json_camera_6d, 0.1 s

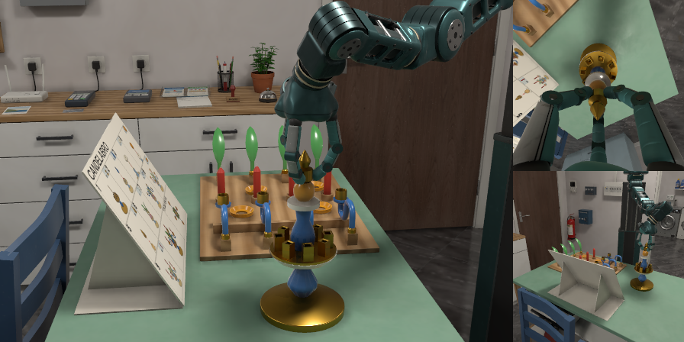R 80 1 962, 1 95 32, 51 27 -81, 21, tips 0 -19 151, 15 9 152, -17 10 152. Base. Camera 571, -1 -95 -32
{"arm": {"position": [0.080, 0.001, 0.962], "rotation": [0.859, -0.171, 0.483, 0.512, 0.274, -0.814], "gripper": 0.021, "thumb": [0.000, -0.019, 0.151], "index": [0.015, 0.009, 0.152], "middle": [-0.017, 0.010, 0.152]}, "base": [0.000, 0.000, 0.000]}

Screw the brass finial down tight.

{"arm": {"position": [0.079, 0.000, 0.962], "rotation": [0.918, -0.140, 0.370, 0.395, 0.289, -0.872], "gripper": 0.006, "thumb": [0.000, -0.009, 0.146], "index": [0.000, 0.001, 0.144], "middle": [0.000, 0.000, 0.143]}, "base": [0.000, 0.000, 0.000]}
